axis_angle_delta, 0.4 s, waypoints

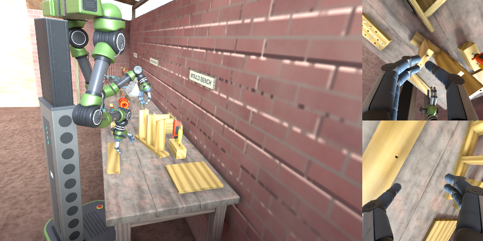R 231 -115 95, 43 19 -88, 87 19 46, 89, tips 0 -54 145, 12 53 147, -12 53 147. L 514 100 304, 0 0 -100, 38 -93 0, 9, tips 0 14 146, 12 -12 146, -12 -12 147. Base. Camera -457 -1317 745, 66 68 -31, 73 -67 8

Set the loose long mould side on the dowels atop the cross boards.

right position: -2.7 2.8 -3.1; rotation: 0.08 0.53 -0.85 28.3; gripper: 9.0; thumb: 0.0 -0.1 0.0; index: 0.0 0.0 0.0; middle: 0.0 0.1 0.0
left position: 0.0 0.0 0.0; gripper: 0.9; thumb: 0.0 0.0 0.0; index: 0.0 0.0 0.0; middle: 0.0 0.1 0.0
base: 0.0 0.0 0.0
